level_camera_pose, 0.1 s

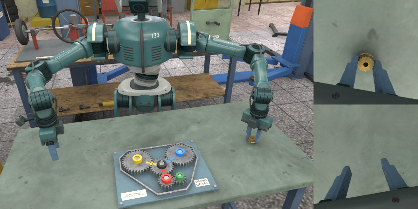R -368 611 691, 0 100 -1, -27 1 96, 56. L 405 697 864, 1 100 2, 70 1 -71, 28. Base. Camera 1572, -1 52 85, 100 1 0
R408653423500600499473501596056 L601674466501600502570501429028 B500500500

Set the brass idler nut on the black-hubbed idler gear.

L600665465501600501585500447000
